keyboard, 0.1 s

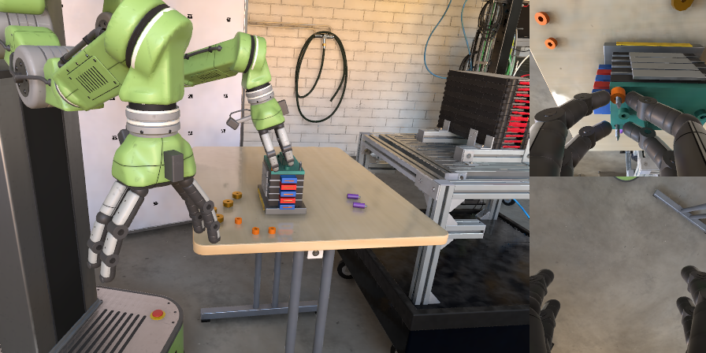R -123 259 450, 0 100 0, 74 0 68, 126, tips 18 -74 147, 18 74 147, -18 74 147, -18 -74 147. L 53 271 883, 35 94 5, -13 -1 99, 14, tips 18 15 147, 18 -15 147, -18 -14 147, -18 14 147. Base. Camera 1099, 2 33 94, 100 -5 0

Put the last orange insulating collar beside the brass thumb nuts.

L> x14 thumb 0 1 -2 index 0 0 -2 middle 0 2 -2 ring 0 -1 -2
